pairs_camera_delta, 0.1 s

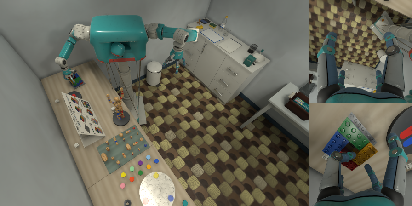R -848 -252 1546, -5 56 83, -75 53 -40, 33, tips 0 -23 122, 78 0 120, 0 23 123, -78 0 120. L 133 -259 1037, -7 54 84, -99 9 -14, 126, tips 0 73 123, 73 0 123, 0 -73 123, -73 0 123. Base. Camera 1321, 7 -54 -84

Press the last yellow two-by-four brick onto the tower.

R: position x=+0 y=+0 z=+0 rotation rx=+0.0 ry=+0.0 rz=+0.0 grip=+3 thumb thumb_x=+0 thumb_y=-2 thumb_z=+1 index index_x=+15 index_y=+0 index_z=-9 middle middle_x=+0 middle_y=+2 middle_z=+0 ring ring_x=-15 ring_y=+0 ring_z=-9 | L: position x=+0 y=+0 z=+0 | base forward=+0 left=+0 turn_left=+0.0
